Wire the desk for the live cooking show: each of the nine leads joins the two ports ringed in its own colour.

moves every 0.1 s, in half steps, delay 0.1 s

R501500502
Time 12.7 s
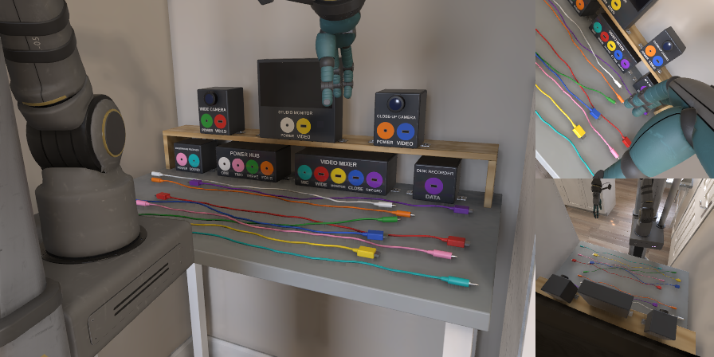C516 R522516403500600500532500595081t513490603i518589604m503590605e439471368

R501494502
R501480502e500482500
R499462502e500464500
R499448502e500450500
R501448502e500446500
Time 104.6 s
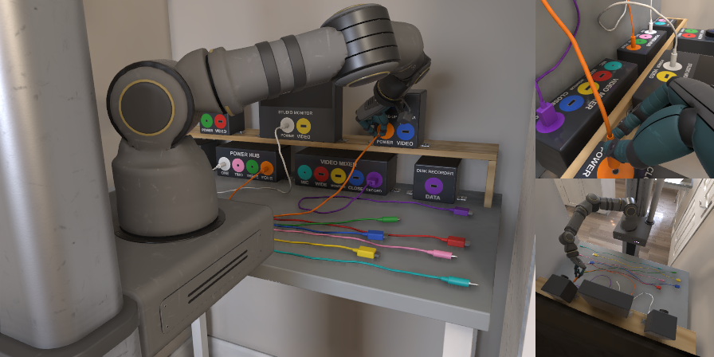C516 R561549506541571557414511549000t513531605i514546606m506537557e529502400

hold
Rt501505499
hold
hold
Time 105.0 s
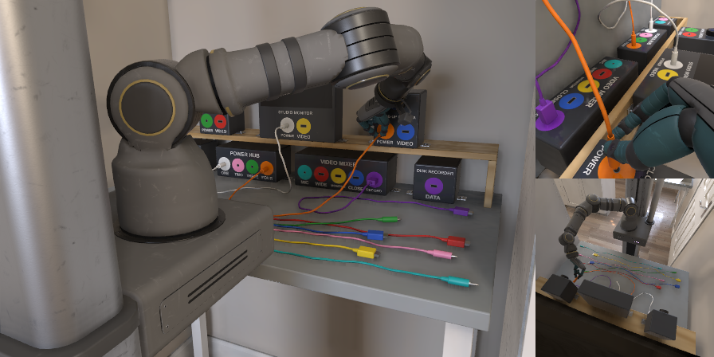C516 R562549506541571557414511549000t513530604i514546606m506537557e529502401

R505496505495492503500
R507494510490486506500
R509494513
R507498512495492503500
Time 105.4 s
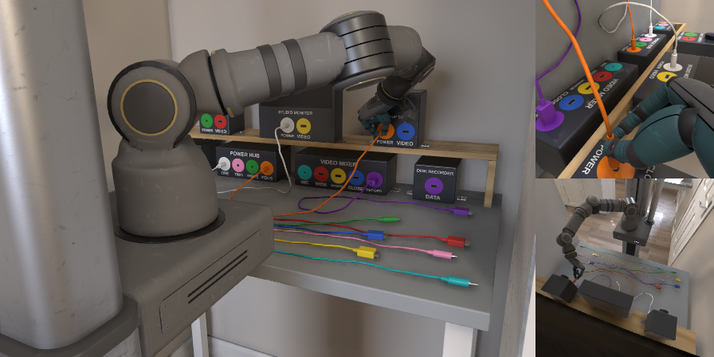C516 R562549507537573557411511545000t513530605i514546606m506537557e529503403

R507498512
R507498512
R507498510
R504500507t499506498i501494498
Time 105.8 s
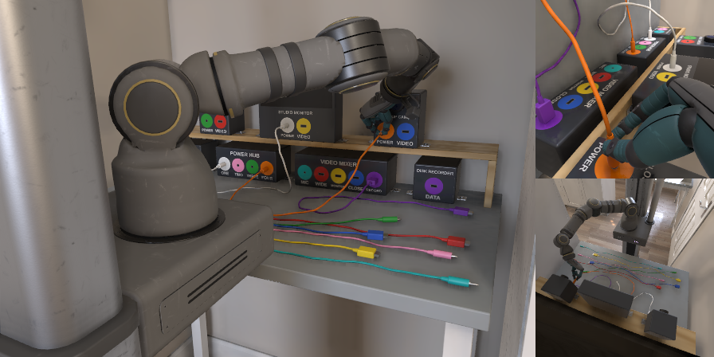C516 R563548509535575556410511542000t515530605i514546606m506537557e528505409

Ri501493498
Rt498507498m500500499
Ri501492498m500500498
Rt498507497
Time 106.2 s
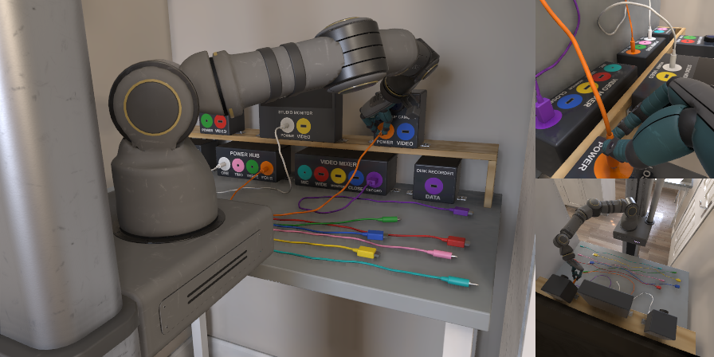C516 R563548509535575556410511542000t514531605i514546606m506537556e528505409

R506500508
R511500513m500500501
R514500518
R516500523
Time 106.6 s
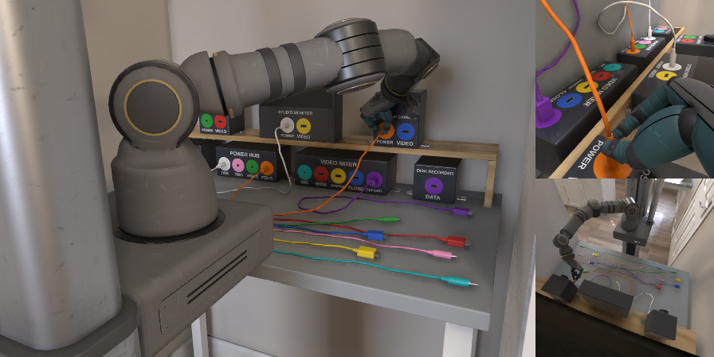C516 R564548510535575556410511542000t514530604i514545606m506537555e528505410

R515500521t499508498m500500501
R515500519501502498500t499507498
R513502514
R509504507
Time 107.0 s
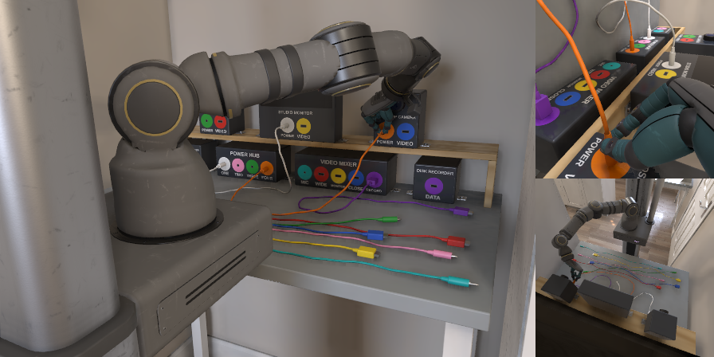C516 R564547511535575556410511542000t517531604i514546606m506537557e527506413

R499508496
R498508493
R498506493
hold
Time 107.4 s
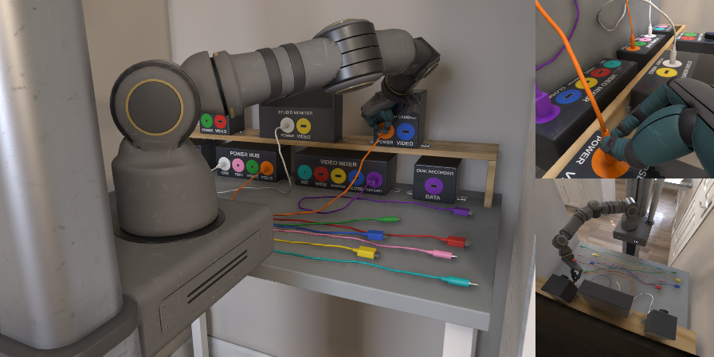C516 R564548511536574556410511543000t517532604i513546606m506537557e527505412

hold
R501504498t499506499i501492497
Rt501505499
Rt499505499i501492497
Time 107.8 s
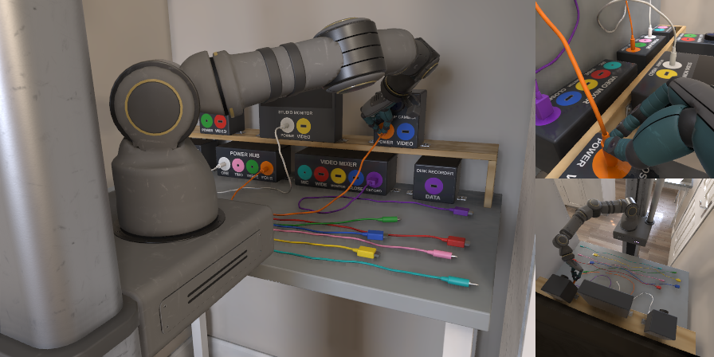C516 R564548510536574556410511543000t514533604i514543605m506537557e528505410

Rt499504499i501495499
R500502500t500501500i500499500
R501500498t501499500i500501500
R499498498t501498500i500501500
R498494493t501498500i500502500
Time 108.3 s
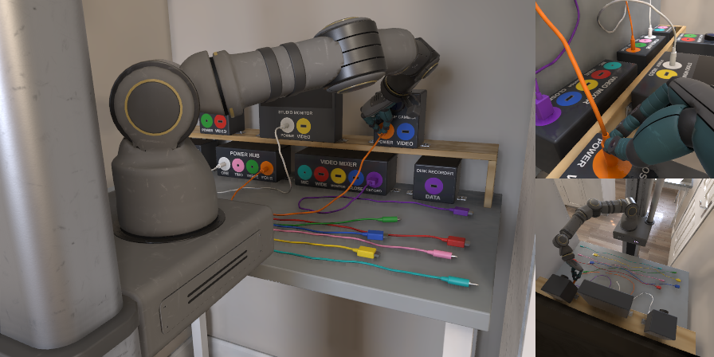C516 R564548510536574556410511543000t514533604i514543606m506537557e528505410

R491474479t500497500i499504500
R483452464500502500500t500494500i499510500m500500501
R478446454500508500500t499493500i498514500m500499503
R478456452502518501500t499495500i499510499m500499504
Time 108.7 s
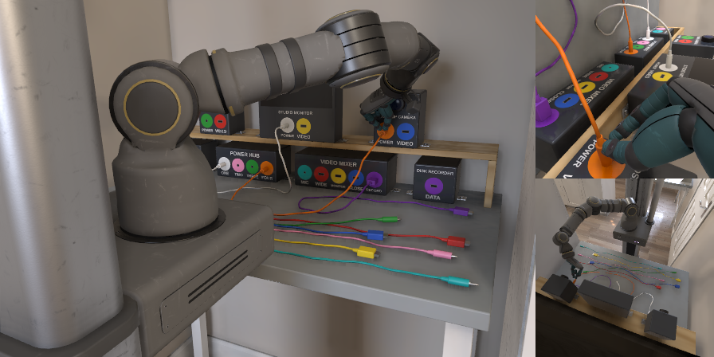C516 R562543506537574556411511543002t514528604i513547606m506537557e528499403

R481478455501530502500m500500502
R483498458503538503500t499499500i500502500m500500502
R485508458504544501500m499500502
R487512457504546501500
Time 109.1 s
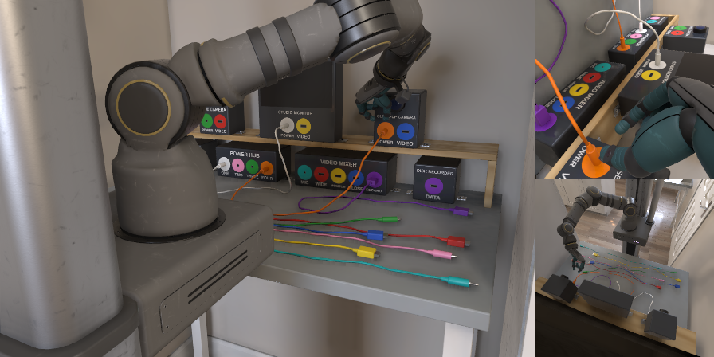C516 R559540499545574550419510558009t513524604i513555605m506537561e526490391

R488508455504548501500
R488504453504548501500
R488502453504548501500
R488500453502548501500
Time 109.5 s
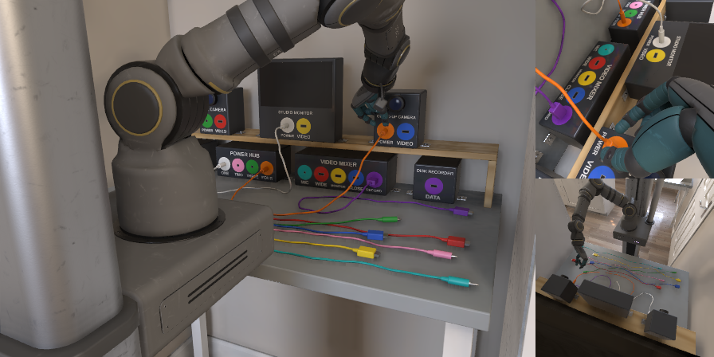C516 R558541491557573537438508578009t513524604i513555605m505536562e518477386

R490502454502548501500
R490506456502548501500
R491518458504546501500
R492534462504544501500
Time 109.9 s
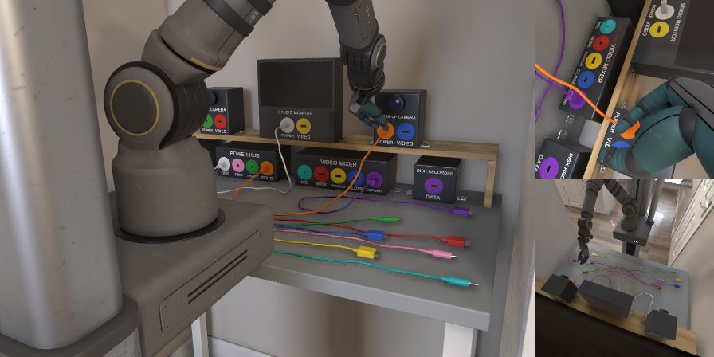C516 R556542483564573523459507591009t513524604i513555605m505536562e508466388

R494556469504540501500
R496576476502538501500
R499598483502534501500
R501616488501532498500
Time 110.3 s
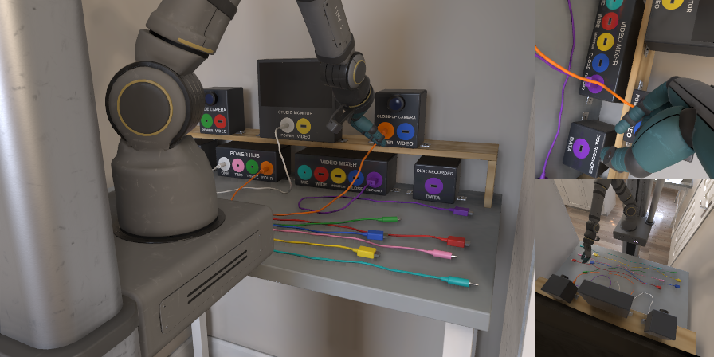C516 R555550477567573509482505598009t513524604i513555605m505536562e499460399

R501628488501528498500
R500628492499522498500
R500606494498514499500
R499578498
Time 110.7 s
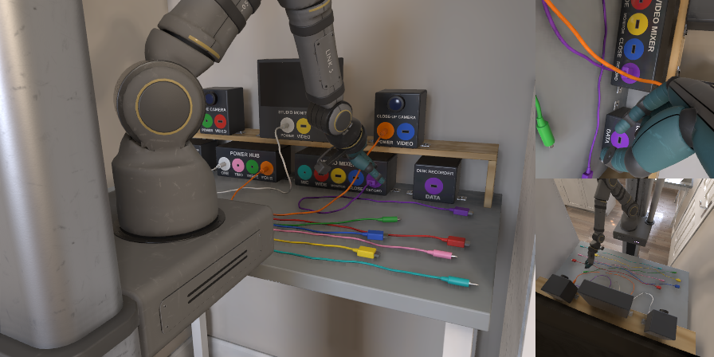C516 R555572475568573498500503600009t513524604i513555605m505536562e507470415

R501546498
R500526500
hold
hold
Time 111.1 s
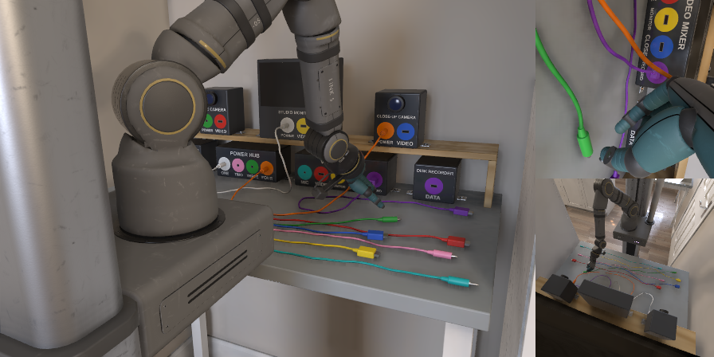C516 R555580475568573496502504600009t513524604i513555605m505536562e509474417

R500500500
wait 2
R504518499
R508536500
R509544498e529536506
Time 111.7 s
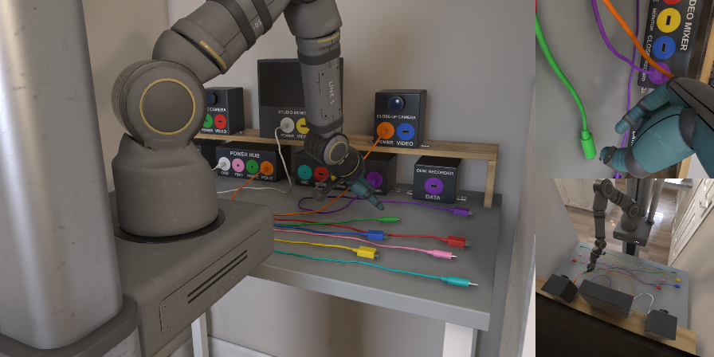C516 R555581475568573496502504600009t513524604i513555605m505536562e510475418

R506538500e526534503
R504524499
R502516501
R502508501
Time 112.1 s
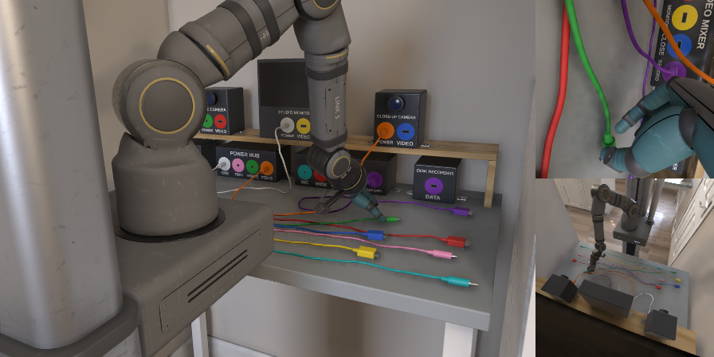C516 R556588475568573496502504600009t513524604i513555605m505536562e514480418

R502502501
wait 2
Rt500504500i500496500
hold
Rt500504500i500496500
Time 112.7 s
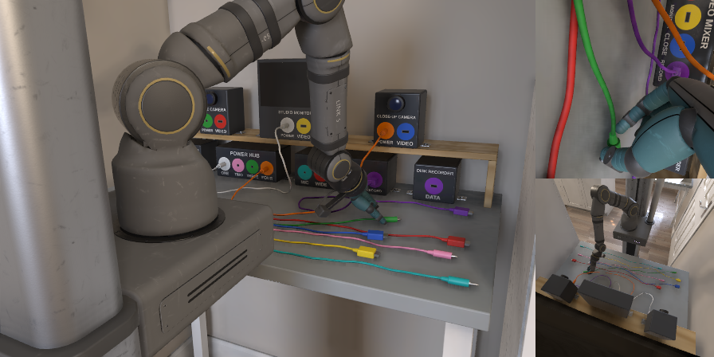C516 R556589475568573496502504600009t513525604i513554605m505536562e515481419

Rt500504500i501495500
Rt500504500
Rt500504500i501495500
Rt500501499i500497499
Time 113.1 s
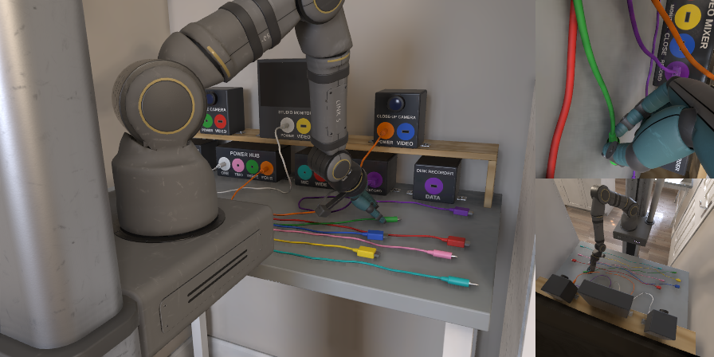C516 R557589475568573496502504600002t513529605i513550606m505536562e515481419

Rt501505498i501493497m500500499
Rm501500497
R500494500t500505499
R500486500t500503499i500498500m500500497
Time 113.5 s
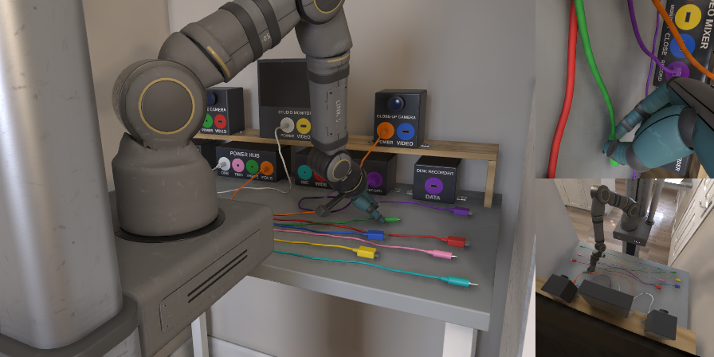C516 R557589475568573496502504600000t513530604i514547604m505537560e515481419

R500474500m500500497
R500470500
R500470500
R500478500
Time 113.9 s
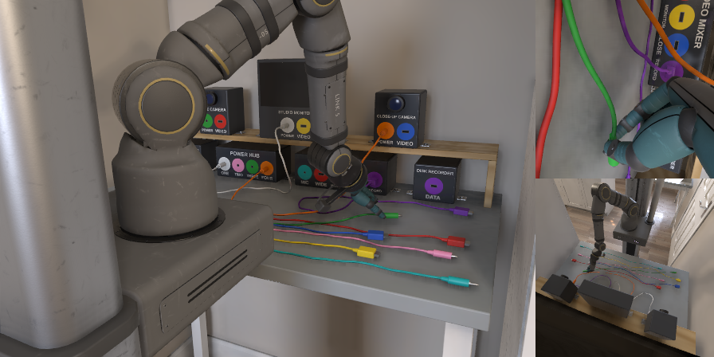C516 R556586475568573496501504600000t513531604i513548605m505537557e513478418

R502484501
hold
hold
hold
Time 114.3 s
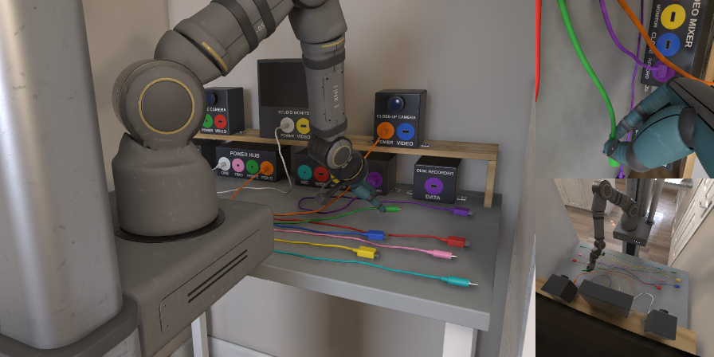C516 R556583475568573496502504600000t513531604i513547605m506537557e512476417

R500498500
hold
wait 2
R476482495503488490500
R451464490505476483500
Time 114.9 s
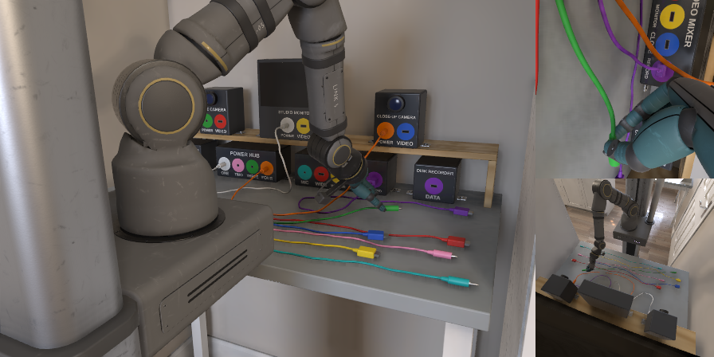C516 R556582475568573496501504600000t513531604i513547605m506537557e511475417

R431450487505466476500
R424446489505462474500
R418450496505462476500
R414456503506462479500
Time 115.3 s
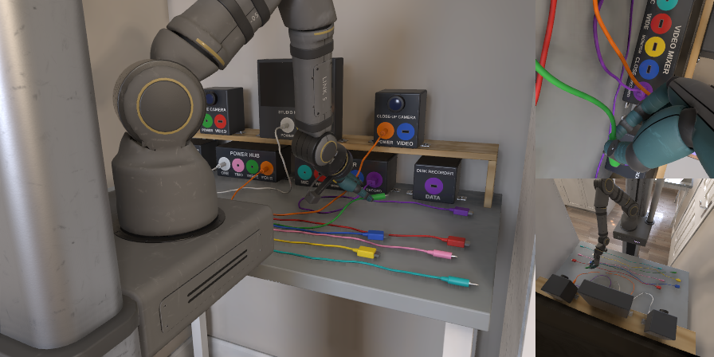C516 R547575473576565509486502599000t513531604i513547605m506537557e508470414

R408464518505464483500t501504499i501496498e475478493
R402474531504464487500t501505499i501495498m500500499
R396482543502466492500i501496499
R391490554503466497500t500503500i500498500
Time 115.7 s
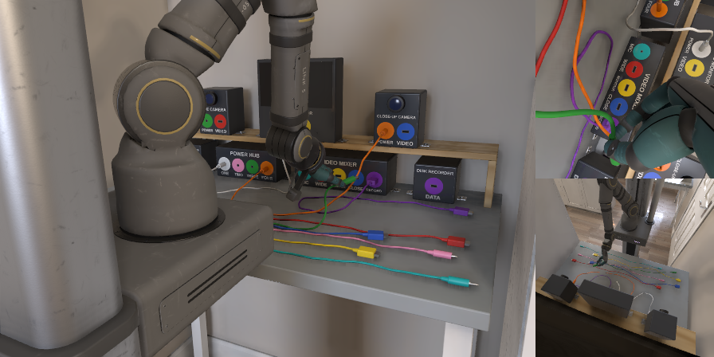C516 R530568477578555530463502593000t513531604i514547605m506537557e502465413

R386494564502466499500t500503499
R383498567502466501500m500500501
R381498568502466501500t501504499i500496499
R383498567502466501500e487510538
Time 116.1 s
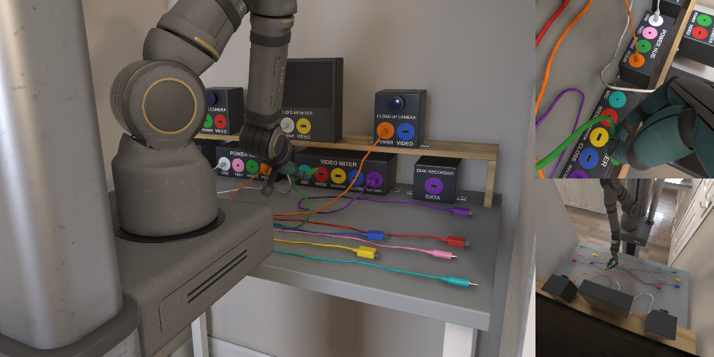C516 R513567486572554543448502585000t513531604i513548605m506537556e500466417

R382498566502468501500e489514538
R385498569501468502500
R390500573499468502500
R400502576499468504500
